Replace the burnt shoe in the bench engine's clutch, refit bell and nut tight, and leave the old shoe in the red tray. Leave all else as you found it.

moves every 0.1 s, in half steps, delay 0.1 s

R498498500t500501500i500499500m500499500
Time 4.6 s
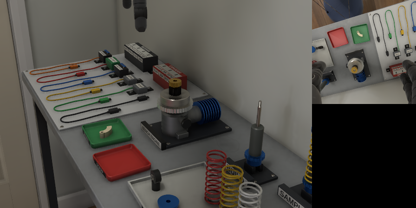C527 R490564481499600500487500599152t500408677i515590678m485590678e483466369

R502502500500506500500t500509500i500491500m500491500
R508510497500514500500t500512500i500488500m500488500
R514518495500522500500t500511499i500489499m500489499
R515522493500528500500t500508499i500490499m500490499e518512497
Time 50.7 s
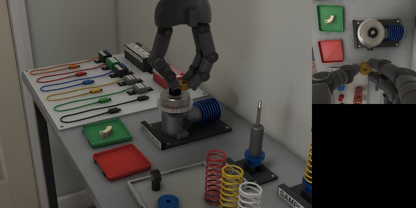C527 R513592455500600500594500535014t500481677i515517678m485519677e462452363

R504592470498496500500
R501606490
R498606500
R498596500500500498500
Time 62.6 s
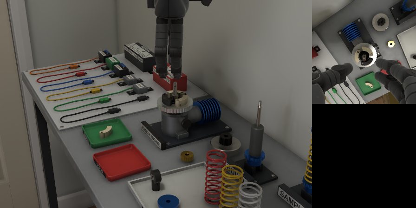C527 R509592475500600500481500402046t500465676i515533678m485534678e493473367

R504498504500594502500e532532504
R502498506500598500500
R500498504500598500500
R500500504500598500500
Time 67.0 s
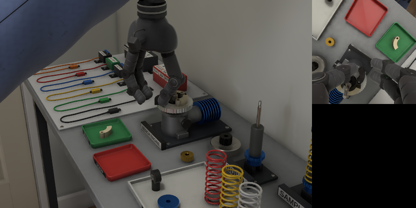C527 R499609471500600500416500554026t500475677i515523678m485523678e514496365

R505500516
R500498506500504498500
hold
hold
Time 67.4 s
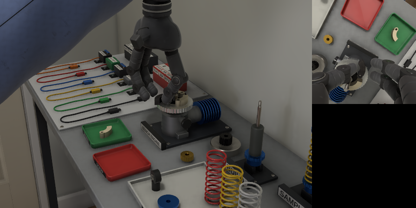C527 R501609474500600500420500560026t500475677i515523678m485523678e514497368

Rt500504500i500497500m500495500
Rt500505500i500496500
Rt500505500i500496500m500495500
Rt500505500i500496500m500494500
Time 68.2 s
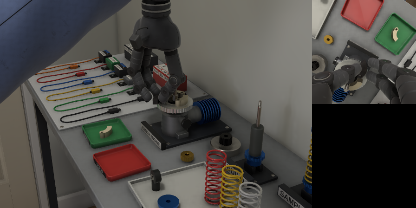C527 R501609474500600500420500560009t500484677i515516678m485514678e514497368

Rt500499500i500495500m500499499
Rt500503499i500499500m500497499
Rt500508497i500497498m500493497
Rt500513495i500494497m500490496
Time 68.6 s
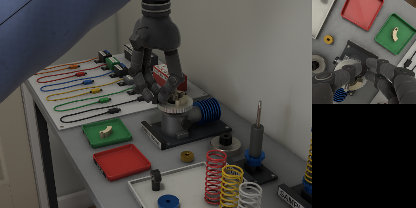C527 R501609474500600500420500560006t500485677i515513678m485512679e514497368

R498498500t500512495i500492497m500489496e498496500
R498490500t500512495i500492497e488484499
R498478500e480472498
R496468502e472462496
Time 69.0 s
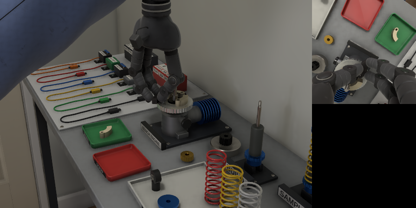C527 R501608474500600500420500560003t500487677i515513678m485512679e512495368

R496460500500498500500e473462494
R496454498500494500500e477470490
R496450494500488500500e481472485
R489460487500468500500e481472481
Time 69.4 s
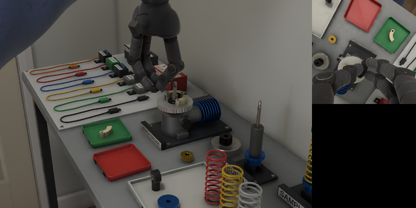C527 R500601474500600500419500558003t500487677i515513678m485512679e506487366

R480472477500448500500e480470475
R473486468500430500500e482470469
R469492462500420500500e487476467
R469498460498416500500e497488466
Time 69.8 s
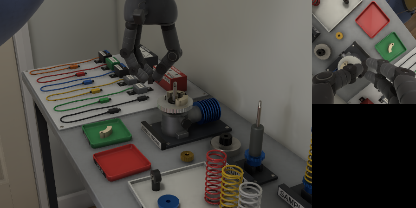C527 R497594469500600500404500527003t500487677i515513678m485512679e502480361

R469500462498414500500
R469498462498414500500
R469498462500416500500
R469504462500416500500e481478467
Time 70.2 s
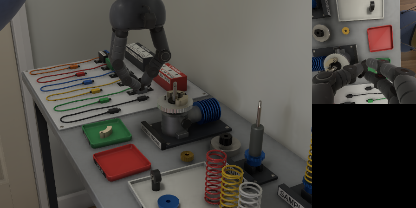C527 R491594460500600500407500464003t500487677i515513678m485512679e500476354

R471510462498414500500e482478471
R471522464498418500500e490486479
R473538468498426500500e501498486
R480554477500446500500e512512499
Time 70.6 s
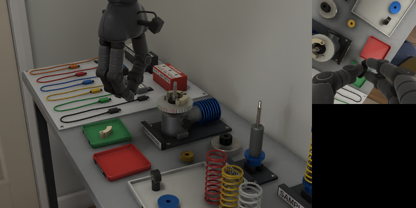C527 R485597452500600500445500416003t500487677i515513678m485512679e496471347

R487566487500468500500
R494576494500484500500
R496580500
R498564502
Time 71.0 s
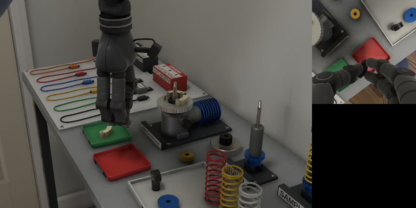C527 R482611448500600500471500404003t500487677i515513678m485512679e500476350

R496540502e517522517
R496518500e507508508
hold
hold
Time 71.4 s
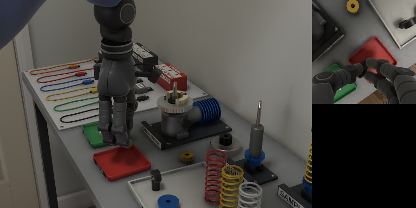C527 R482621448500600500471500404003t500487677i515513678m485512679e504481354

hold
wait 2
R500498502
hold
hold
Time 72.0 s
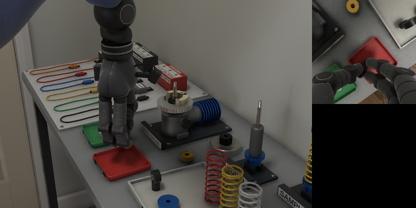C527 R482621448500600500471500404003t500487677i515513678m485512679e504481354

hold
R497498490
R498498478
R498498472
R498498474
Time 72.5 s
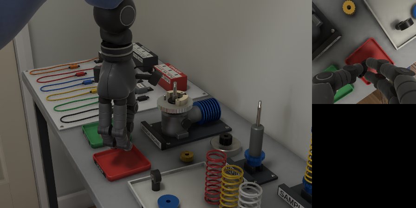C527 R482621445500600500471500404003t500487677i515513678m485512679e505481351

R499498484
hold
R498500502498500500500
hold
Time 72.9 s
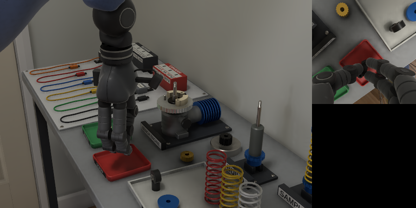C527 R482621442500600500471500404003t500487677i515513678m485512679e505481348

hold
R496508502
R494518504
R494524504
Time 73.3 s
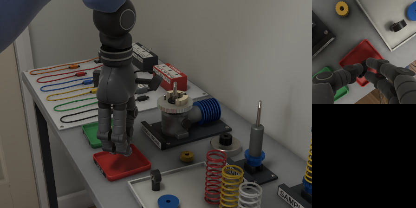C527 R482623442500600500471500404003t500487677i515513678m485512679e505481349

R496524504e511512509
R498522502e509512507
R498516500e508512505
R498508500e508508501
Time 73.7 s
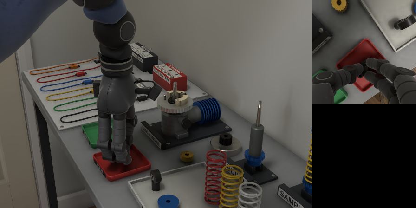C527 R482627442500600500471500404003t500487677i515513678m485512679e507484352

R498502502e506504500
Re504502498
hold
Rt500509497i500494498m500491497
Rt500503499i500498499m500497499
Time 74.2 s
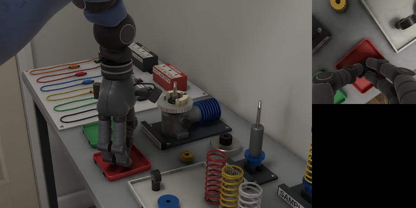C527 R482629442500600500471500404003t500487677i515513678m485512679e508485352

Rt500499500i500501500m500501500
Rt500498500i500502500m500502500
R498496502500498500500t500497500i500503500m500503500
R498482502t500496500i500504500m500504500
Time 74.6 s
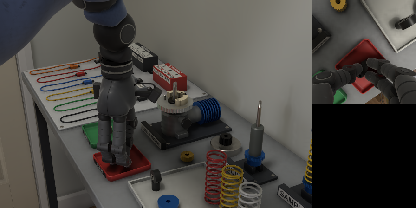C527 R482629442500600500471500404006t500485677i515515678m485513679e508485352

R498464502t500489499i500512500m500513499
R496450504500496500500t500483499i500517500m500518499e479472484
R493446513500486500500i500512500
R486458531500464500500t500492500m500508500
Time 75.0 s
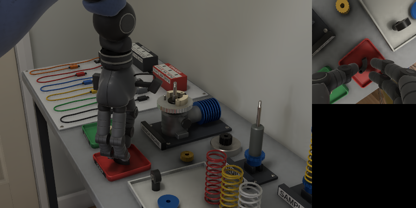C527 R482622443500600500473500404028t500474676i515525678m485524678e505481349

R482476550498442500500i500502500
R477490564498422500500e469482563
R472496574500408500500e463482571
R470498575500404500500e461486571
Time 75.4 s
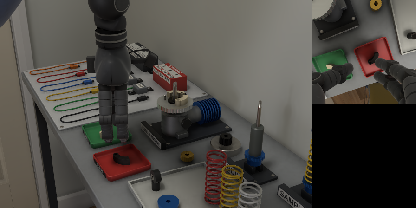C527 R478616452500600499512500401043t500466676i515532678m485532678e499476357

R473498570500408500500e463488567
R479498560502422500500e468490555
R481498546502440500500
R488504529502462500500
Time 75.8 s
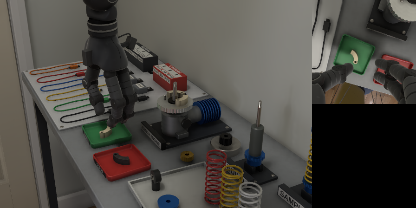C527 R473616466500600499571499429043t500466676i515532678m485532678e490472372

R493506517502480500500
R496504506502492500500
hold
hold
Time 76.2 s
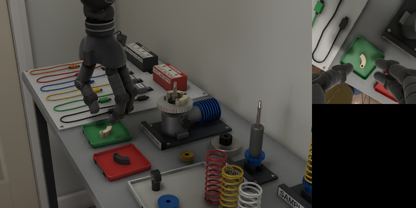C527 R471618471500600500583500444043t500466676i515532678m485532678e488472376

R498498500
R498502500t500504500i500496500m500496500
R498514500t500507500i500494500m500494500
R498524502500502500500t500503499i500497499m500497499
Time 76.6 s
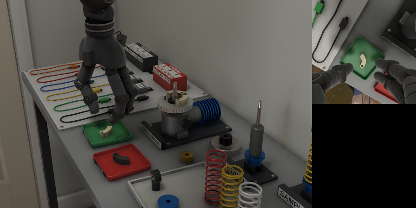C527 R471618471500600500583500444042t500467676i515531678m485531678e488472376

R500530502t500502500i500498500m500497500
R500530502500502500500t500504500i500496500m500495500
R498526500t500503501m500496501
R498520500t500504500i500496500m500496500
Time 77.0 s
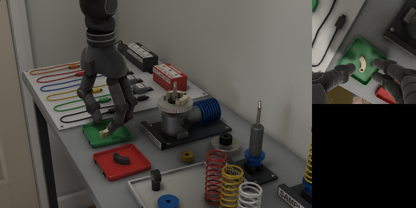C527 R472624471499600500582500443032t500472676i515527678m485526678e490476379

R498518500
R498518500t500507498i500495499m500494498
Rt500501500i500499500m500498500
Rt500504499i500497499m500496499
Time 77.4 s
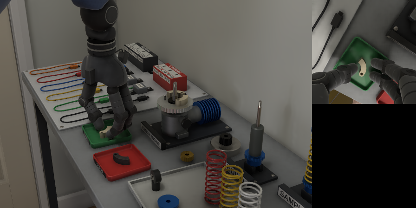C527 R471628471500600500582500443024t500476676i515523678m485523678e492478381

Rt500498501i500501501m500502501
hold
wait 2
R498500498
hold
